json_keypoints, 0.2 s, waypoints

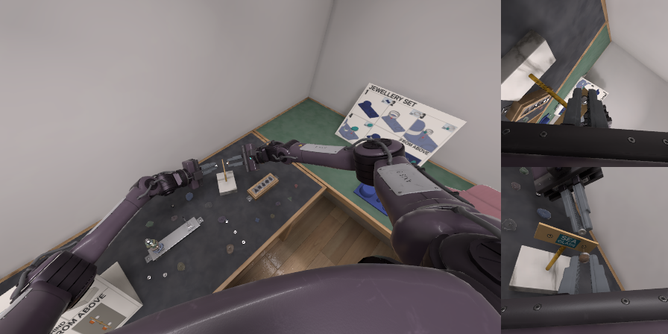R 643 -69 976, 32 84 -44, 82 -1 57, 13. L 644 9 974, 44 -84 -31, 57 -1 82, 8. Base. Head -15 52. Camera 130 -20 1603, 59 -16 -79, -26 -97 0
{"right": {"points": [604.6, -169.3, 1029.4, 629.2, -68.7, 966.5, 656.4, -68.9, 985.5]}, "left": {"points": [591.4, 110.7, 1011.4, 651.9, 9.4, 985.4, 636.0, 9.5, 962.6]}, "base": [0.0, 0.0, 0.000], "head": [-0.261, 0.908]}

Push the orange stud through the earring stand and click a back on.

{"right": {"points": [605.8, -165.6, 1029.8, 635.7, -65.1, 970.5, 652.2, -65.2, 982.0]}, "left": {"points": [591.4, 106.1, 1011.8, 649.9, 5.0, 982.4, 638.5, 5.2, 966.0]}, "head": [-0.253, 0.903]}
